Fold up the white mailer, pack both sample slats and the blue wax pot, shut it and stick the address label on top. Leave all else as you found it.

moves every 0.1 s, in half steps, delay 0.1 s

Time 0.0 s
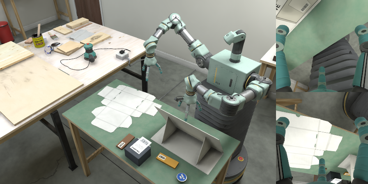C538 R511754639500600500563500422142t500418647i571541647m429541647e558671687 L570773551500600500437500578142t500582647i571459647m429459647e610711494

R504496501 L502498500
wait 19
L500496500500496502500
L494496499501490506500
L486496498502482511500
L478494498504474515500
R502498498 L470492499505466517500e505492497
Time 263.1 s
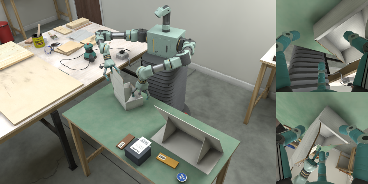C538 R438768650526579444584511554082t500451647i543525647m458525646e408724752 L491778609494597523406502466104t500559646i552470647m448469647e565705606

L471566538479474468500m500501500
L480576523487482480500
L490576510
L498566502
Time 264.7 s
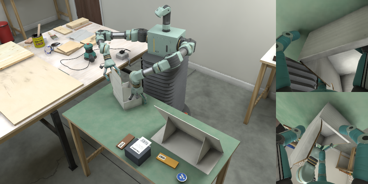C538 R438768650526579444584511554082t500451647i543525647m458525646e408725751 L486798614504600509413508451100t500554646i552470647m448470647e548712612

R498500498 Lt500515501
R497500495 Lt500516500
Lt500517500
hold
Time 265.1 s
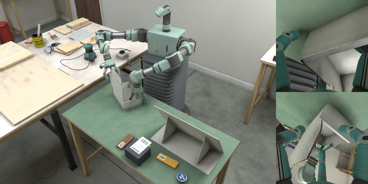C538 R438768650526579444584511554082t500451647i543525647m458525646e408725751 L486798615503600509414507450101t500555647i552470647m448470647e548712612

Lt500518499
Lt500519499
Lt500520499
R500500500 Lt500520499
R496500511500498500500 L510534504t500521498
R491500527500496500500 L511534504t500521498
R502500537 L511534506t500522498
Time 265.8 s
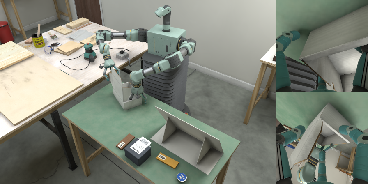C538 R438768650526579444583511554082t500451647i543525647m458525646e408725751 L486798615503600509414507450102t500556647i552470647m448470647e548712612

R518500536502500502500 Lt500521498
R540502529505504507500 Lt500521498
R553502523506508511500 L508534503
R562504517510512514500 Lt500520497
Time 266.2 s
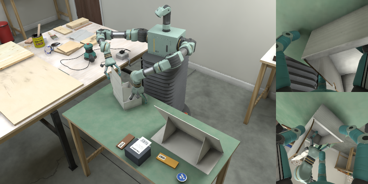C538 R440768657525580445583512554082t500451647i543525647m458525646e408725756 L487798615503600509414507450104t500560647i552470647m448470647e549712611

R567506509509516518500
R570506496511518520500t500503500 L506532501509502485500
R568506483510518524500t500505500e505464397
R550504480509514518500t500506500
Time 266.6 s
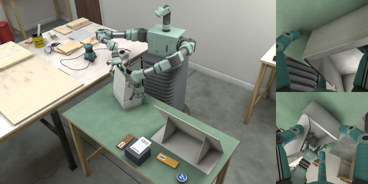C538 R450770659513584448586517548084t500447647i543525647m458525646e408722750 L487798615503600509414507450104t500561646i552470647m448470647e549712611

R529500487504508511500t500506500 Lt500518498
Rt500506499
Rt500506499
Lt500517499
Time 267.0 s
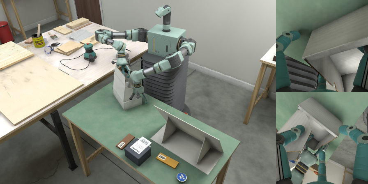C538 R456770657502587450588522543082t500450647i543525647m458525646e409718739 L487798615504600509414508450105t500561646i552470647m448470647e549711611

Lt500516499
R505500485501502504500
R513498462502512514500 Lt500515499
R515498438500518524500t500502500
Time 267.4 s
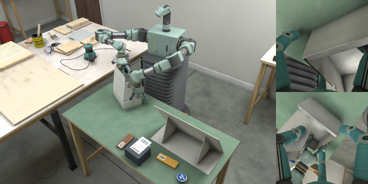C538 R456770657502587450588523542080t500453646i543525647m458525646e409718738 L487798615504600509414508450104t500560646i552470647m448470647e549712611

R513496421497522530500 Lt500515499
R502496415493522529500t500500501 Lt500514499
R490498417489522529500t500499501
R477500423487522528500t500498501
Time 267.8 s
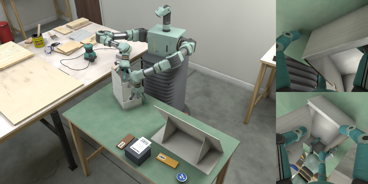C538 R457770646484585450588536532079t500455646i543525647m458525646e414713720 L487798615504600509414508450104t500560646i552470647m448470647e549712611

R469500432487520526500t500497500 Lt500513500
R463502441490516523500t500496500
R462502451493510515500t500496500e517496470 Lt500512500
R465504466496506510500t500496500e509500485
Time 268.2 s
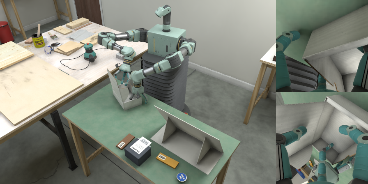C538 R453770634465578448584551519079t500454647i543525647m458525646e419711708 L487798615504600509413507451104t500560646i552470647m448470647e549712611

R475502478t500496500e500500498 Lt500511500
Rt500496500 L508532503t500509500
Rt500495500 Lt500508500
R504500503 Lt500507500
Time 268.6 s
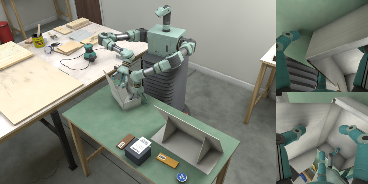C538 R448770629460575448582554516081t500453646i543525647m458525646e420711706 L487798615503600509413507451106t500563646i552470647m448470647e549712611

R514498511501498496500 Lt500506500
R532498524503496494500 Lt500505501
R552498539506492489500 Lt500504501
R566498552507490485500
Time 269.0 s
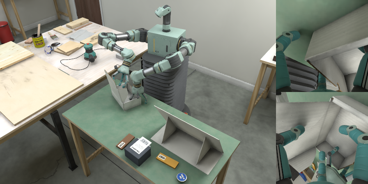C538 R450770631462576447583553517082t500450646i543525647m458525646e420711706 L487798615503600509413507451106t500563646i552470647m448470647e549712611

R573498559509486481500t500500501 Lt500503501
R567500568510484477500
R555500580512482476500t500501500e478504543 Lt500502501
R541502582520484477500t500502500e476504547
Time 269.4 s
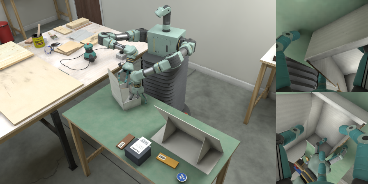C538 R461770639471580448586546523083t500449647i543525647m458525646e419711708 L486798615503600509413507451105t500562646i552470647m448470647e549712611

R527502568532490481500e487494528 Lt500501501
R517504545545494483500t500502500e502488502
R512508526555498487500e514484476 Lt500501501
R509508516559500488500 Lt500500501
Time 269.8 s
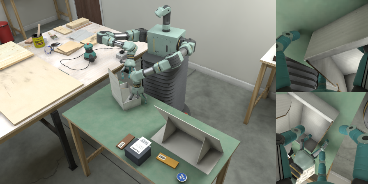C538 R468771653487591460588529537082t500451647i543525647m458525646e417710713 L486798615503600508413507451105t500561646i552470647m448470647e549712611

R506514511556500491500
R503524507546500492500
R498538502529500495500 Lt500500502
R496548499 Lt500499502
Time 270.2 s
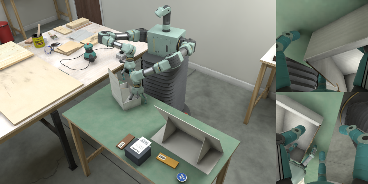C538 R469773656492599488590512543081t500451647i543525647m458525646e420709707 L486798615503600509413507451105t500561646i552470647m448470647e549712611

R496546499
R498540500
R500534500
R500530500
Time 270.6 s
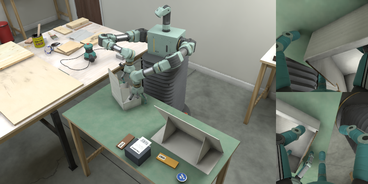C538 R469781657494600497590506544081t500451647i543525647m458525646e421713704 L486798615503600508413507451104t500560647i552470647m448470647e549711611

R500536500 Lt500498502
R500538500 Lt500497501
R498536500
R498536502 Lt500496501
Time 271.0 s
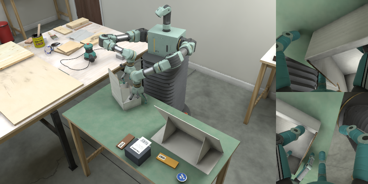C538 R469783656491599495590511543082t500451646i543525647m458525646e421714703 L487798615503600508413507451106t500562647i552470647m448470647e548712611

hold
Rt500501502 Lt500495502
hold
Rt500502503
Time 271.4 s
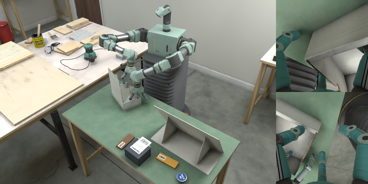C538 R469783656488599494590513543082t500451645i543525647m458525646e422714703 L486798615503600508413507451105t500562646i552470647m448470647e548712611

Lt500494501
hold
R496530501 L510530504t500493501
R490524500508494487500 L511524504
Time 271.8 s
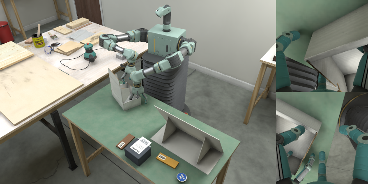C538 R469783656488599494589514542082t500451646i543525647m458525646e422714703 L486798615503600508413507451105t500562646i552470647m448470647e548712611

R484518499508490487500t500501503 L511518504
R472516497508484487500 L511516506t500493502
R466516496508480487500
R460518495508478489500t500494502 Lt500492502
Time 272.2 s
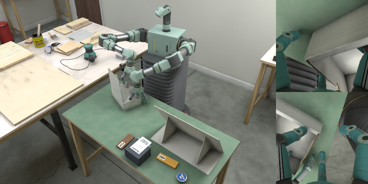C538 R467782656489599494588513546077t500458647i543525647m458525646e421713704 L486798615504599509413508451105t500562647i552470647m448470647e548712612

R456520495506476491500t500487502 Lt500491501
R455520492505478493500t500482502 Lt500490501
R455518492505478493500t500478503 L510518504
R461510493505482493500t500476503 L510508504t500489501
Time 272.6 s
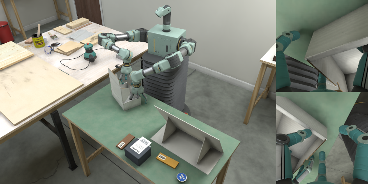C538 R462782655492599494581510558072t500465645i543525647m458525646e419712708 L487798615505599510413509451106t500562647i552470647m448470647e548712612

R468498495505488495500t500476502 L510496504
R482482497t500477501 L510474504t500488500
R494462501m500499500 L509446506
R504442503t500510499i485491497m515491498 L507412505t500498500
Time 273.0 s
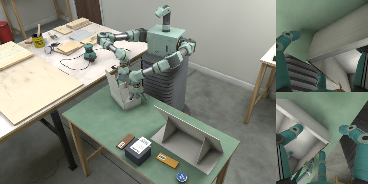C538 R456782654493600495576508565088t500442648i543525647m458525646e418712711 L487797615508599511413512451100t500555648i552470647m448470647e548711612

R507434507t500520499i479488495m521487496 L509388506t500506500
R503434505498500500500t500514499i489493498m511493499 L512380502500498502500t500508500
R495440505494500497500t500497500i511506502m489506502 L513384494499492508500t500507499
R481446507487498496500t500486500i524514503m475514503 L520400479494482521500
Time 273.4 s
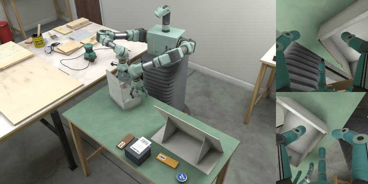C538 R456772654495600496576507565055t500454647i527515644m474515644e418706713 L488781615509599512414514451101t500556647i552470647m448470647e550700614

R468450511481498493500i522513502m477513502 L528414466492472533500
R461452516475496492500m486508500 L536426457491466541500
R461456516475496492500 L535434459491466543500
R474468512 L525454472493474531500
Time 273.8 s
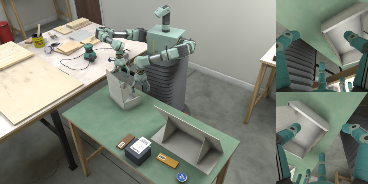C538 R452764655498599488575510565097t500442647i548528647m451528647e415704722 L490767611495599509419501442104t500560647i552470647m448470647e565691611

R486484508490498496500
R498494502
hold
hold
